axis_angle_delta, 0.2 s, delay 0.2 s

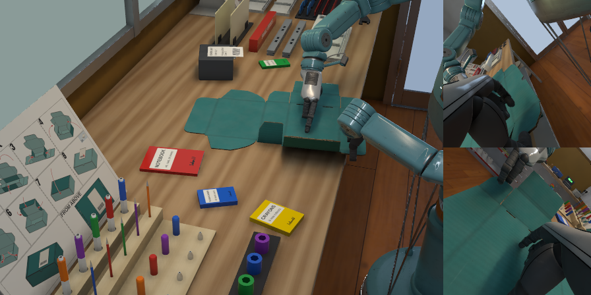R 464 -14 13, 0 1 -100, 10 100 2, 73, tips 15 -15 121, 15 103 124, 6 43 75. L 349 149 31, 0 -19 -98, 0 98 -19, 31, tips 16 -15 107, 16 -78 108, 6 -44 74. Base. Camera 471 1474 879, 14 -82 -55, -99 -17 1

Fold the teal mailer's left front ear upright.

right position: -0.1 -0.3 -1.4; rotation: -0.74 0.58 0.34 0.5; gripper: 5.8; thumb: -0.2 0.8 0.2; index: 0.0 -1.4 0.3; middle: 0.1 0.0 0.1
left position: 0.1 -4.4 3.1; rotation: -0.63 0.63 -0.45 0.4; gripper: 2.9; thumb: 0.0 -0.2 -0.1; index: 0.0 0.0 0.0; middle: 0.0 0.0 0.0
base: 0.0 0.0 0.0
